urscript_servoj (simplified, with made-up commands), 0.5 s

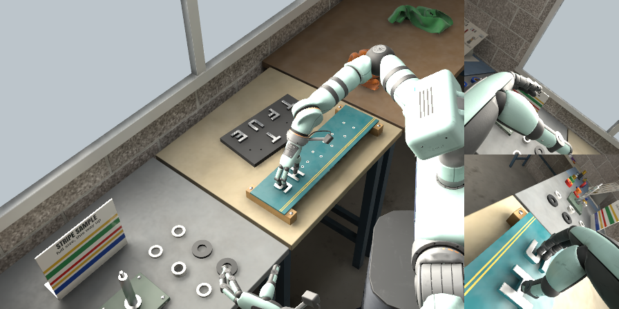R joints 65 81 -62 121 -103 52 158, 446 -190 62, 0 -1 -100, 47 88 -1, 45, tips 11 10 104, 17 68 106, 3 67 105. L joints -7 78 46 120 128 -46 77, 432 331 371, 28 -95 -16, -96 -28 -4, 81, tips 13 10 103, 18 -89 104, 3 -89 105. Torso joints 209. Base. Camera 265 885 1292, 22 -66 -72, -97 -24 -7
right: servoj([1.1406, 1.4057, -1.0853, 2.1151, -1.8012, 0.9007, 2.7533])
right: rq_move(113)
right: set_thumb([0.011, 0.010, 0.104])
right: set_index([0.017, 0.068, 0.106])
right: set_middle([0.003, 0.067, 0.105])
left: servoj([-0.1159, 1.3529, 0.7999, 2.0962, 2.2297, -0.8010, 1.3378])
left: rq_move(0)
left: set_thumb([0.013, 0.010, 0.103])
left: set_index([0.018, -0.089, 0.104])
left: set_middle([0.003, -0.089, 0.105])
set_torso([0.209])
set_base([0.000, 0.000, 0.0000])

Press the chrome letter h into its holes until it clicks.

right: servoj([1.1145, 1.3937, -1.0935, 2.0991, -1.8047, 0.8727, 2.7443])
right: rq_move(116)
right: set_thumb([0.014, 0.012, 0.105])
right: set_index([0.018, 0.068, 0.106])
right: set_middle([0.003, 0.068, 0.105])
left: servoj([-0.1090, 1.3639, 0.7906, 2.0905, 2.2278, -0.7941, 1.3389])
set_torso([0.207])
set_base([0.000, 0.000, 0.0002])
